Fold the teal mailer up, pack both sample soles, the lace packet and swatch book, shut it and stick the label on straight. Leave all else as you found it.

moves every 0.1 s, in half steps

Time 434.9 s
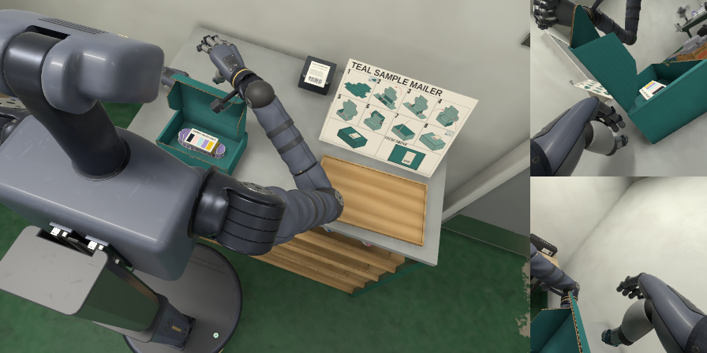C562 R479679429460572556458431558074t515502624i521591626m504591625r488592622l472593608e556695334 L459744445545587479421550535011t516466625i521441626m504440626r487440622l472438609e398690397

R436508538 L498500499
hold
hold
hold
hold
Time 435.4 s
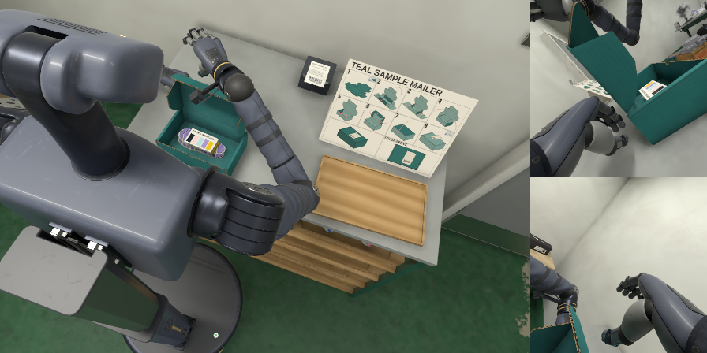C562 R471680434461572557460431560074t515502624i521591626m504591625r488592622l472593608e546699339 L459744445545587479421550535011t516466625i521441626m504440626r487440622l472438609e398690397

hold
R495502502
L497500501
hold
hold
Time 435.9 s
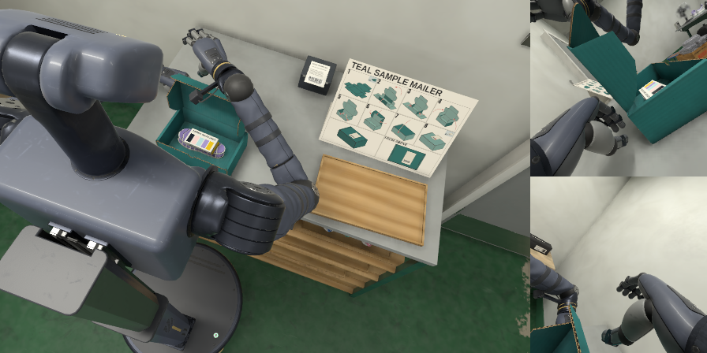C562 R471680434461572557460431560074t515502624i521591626m504591625r488592622l472593608e546699339 L458744445546587479421550535011t516466625i521441626m504440626r487440622l472438609e398690397

hold
hold
R493520486500502500500
R489540469498504499500
R486542461
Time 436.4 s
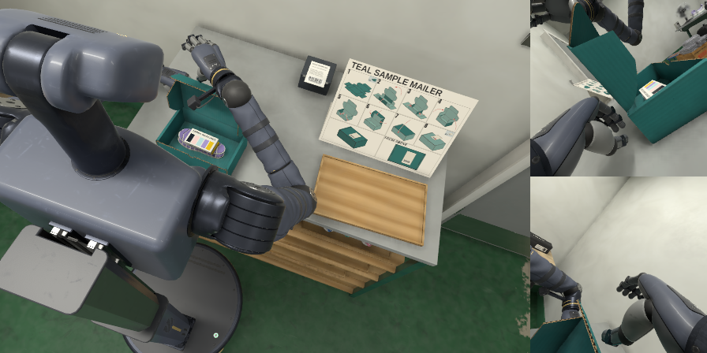C562 R470684431462573557461431561074t515502624i521591626m504591625r488592622l472593608e544702335 L458744445546587479421550535011t516466625i521441626m504440626r487440622l472438609e398690397

R485534459499502497500
R482530455497504497500
R477526451496504498500t500498500
R477528451494502498500t500497500
R478532454494502498500t500496500 L503500499
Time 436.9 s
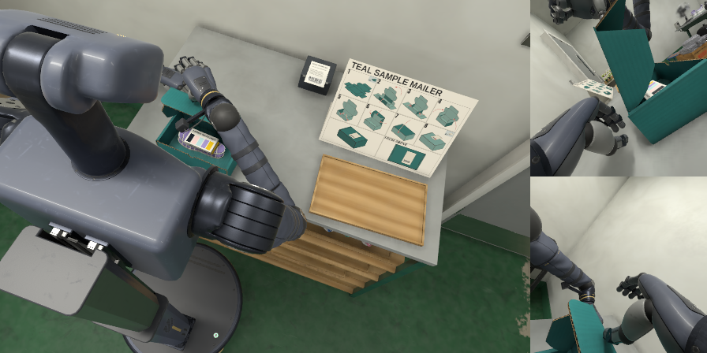C562 R465692419465575557461434564071t514506625i521591626m504591625r488592622l472593608e539709324 L458744445546587479421550535011t516466625i521441626m504440626r487440622l472438609e398690397

R479536456493502495500t501495500 L511502494500502500500
R481542459493502495500 L522502490500504500500
R480548461493502497500t500494499 L527502488500506500500
R482556462491504496500 L527500488500506500500
R486552468493502495500t499495499 L526502489500504500500
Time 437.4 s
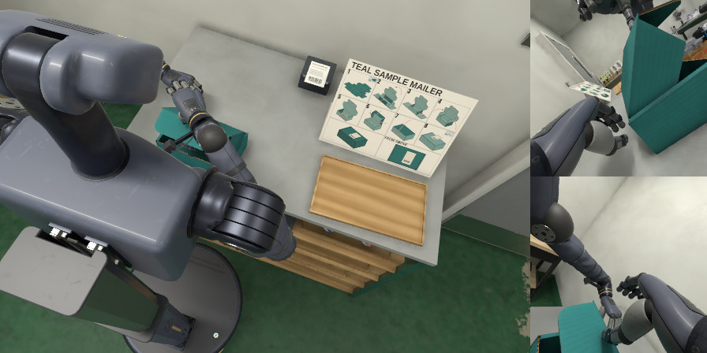C562 R459703407469579552460439569073t517503624i521591626m504591625r488592622l472593608e533714312 L464745442545587478422550538011t516466625i521441626m504440626r487440622l472438609e401690397

R490538478495502496500t498495499 L526502489500504500500
R501502503500502500500 L528502486500504500500
R510464522504500502500 L525500487500504500500
R515440526504500502500 L516500494
R511432520504500502500t498498500
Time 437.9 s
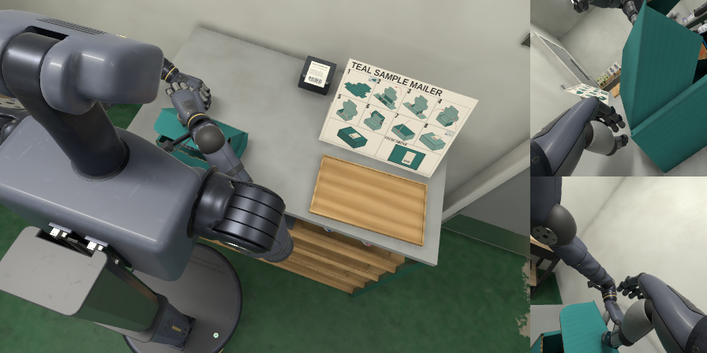C562 R460700407470580553461440569076t515500624i521591626m504591625r488592622l472593608e532714313 L470745439544587476424550541011t516466625i521441626m504440626r487440622l472438609e404691396

R504434510502504501500e500490546 L500500500
R501446503500506500500t499501501e503488543
R498468499t501503501e503492528
R500488500e501498509
Rt501502500
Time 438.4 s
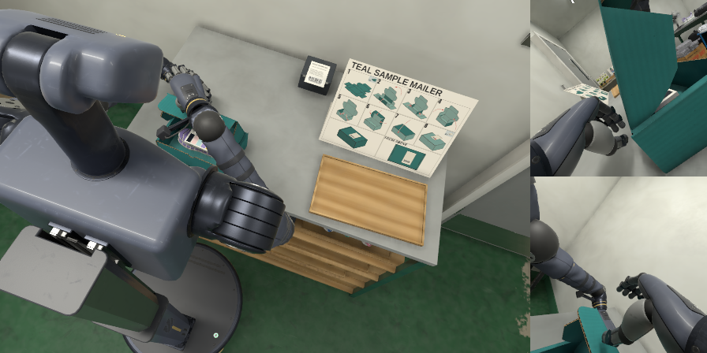C562 R461689409472579554463439570075t515501625i521591626m504591625r488592622l472593608e532712322 L470745439544587476424550541011t516466625i521441626m504440626r487440622l472438609e405691396

hold
Rt500501500
hold
R501500498 L501500498
hold
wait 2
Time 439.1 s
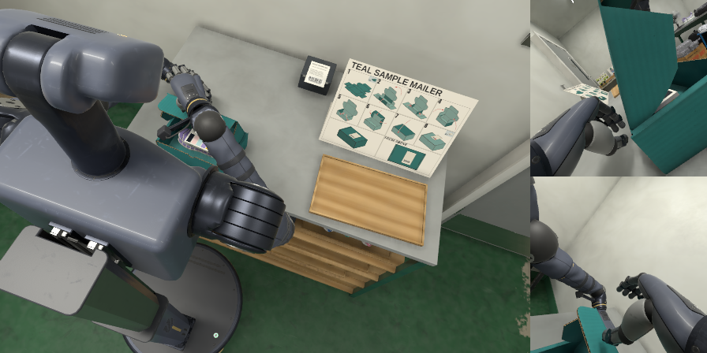C562 R461688409471579554463439570074t515502625i521591626m504591625r488592622l472593608e532712322 L470745439544587476424550541011t516466625i521441626m504440626r487440622l472438609e404691396

R498510499 L499498493
R496522498498502499500 L497498486
R495528496 L494500482
R494532493498502499500 L494500484e478510491
R497540492496506498500
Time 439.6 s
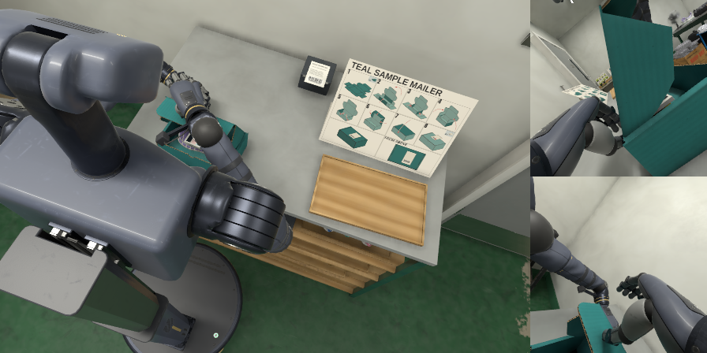C562 R460695408473580553464440572073t515503625i521591626m504591625r488592622l472593608e531713318 L469745436544587476424550541011t516466625i521441626m504440626r487440622l472438609e400694393

R499544493494508498500
R497542492496506498500
R497540492497504497500
R496540494t499499499
R498540495498502499500 L500500500
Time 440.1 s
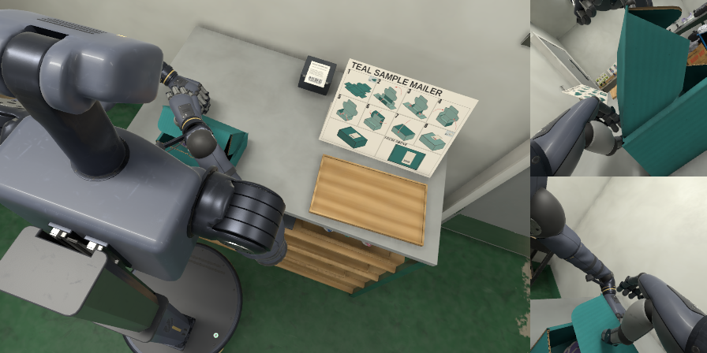C562 R459706405477583551466444575074t516502624i521591626m504591625r488592622l472593608e528715310 L469745436544587476424550541010t516466625i521441626m504440626r487440622l472438609e400694393

R498540495498504499500
R498542495498504499500t498500500e495504476
R498542495498504499500t497500500e495504476
R498542495499504497500e491504475
R499536497501504498500
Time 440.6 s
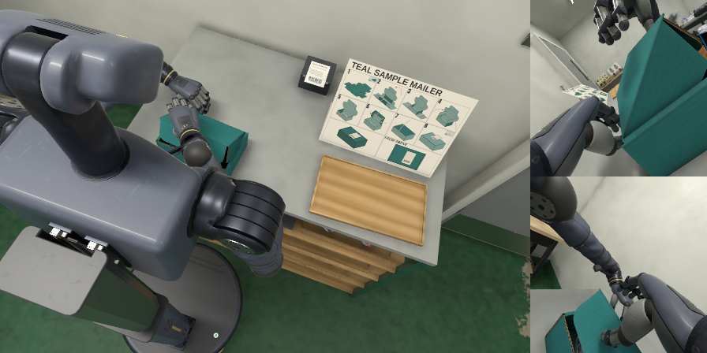C562 R458717403480584550469446578075t517501624i521591626m504591625r488592622l472593608e525717303 L469745436544587476424550541010t516466625i521441626m504440626r487440622l472438609e400694393

R503532499500504500500t496502501
R503528503500504500500t495502501
R505524504t495503501 Li500499500
R504522506503504499500t494504500
R504524506t494505500
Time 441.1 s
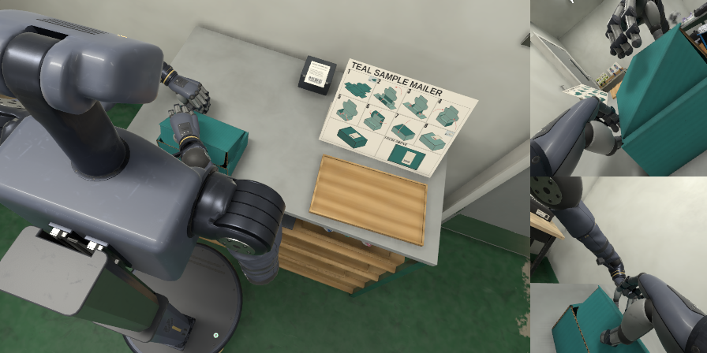C562 R458723403482584550472446579076t517500625i521591626m504591625r488592622l472593608e522717299 L469745436544587476424550541010t515466625i521441625m504440626r487440622l472438609e400694393

R504524506501502498500 Li500498500
R504522506t494505500
R502520505498500499500
R501522503494500498500t494505500 Li501498500
R499522502493500497500t495505500
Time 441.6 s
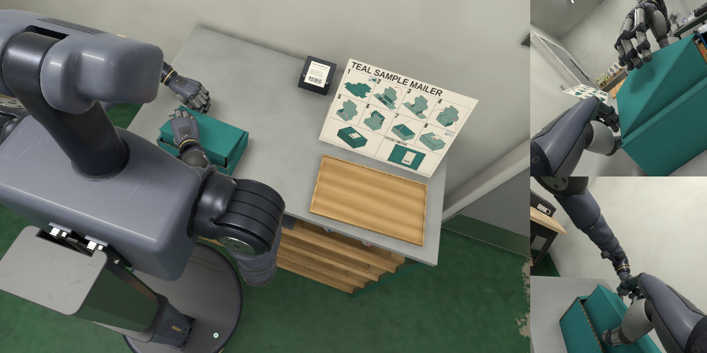C562 R458729402483587547472450582074t514502624i521591626m504591625r488592622l472593608e521717298 L469745436544587476423550541010t515466625i520441625m504440626r487440622l472438609e400694393

R500518500491498496500
R500510500t496505500 Li501498501
Li501498501
R503502503501500498500 Li501498501
hold
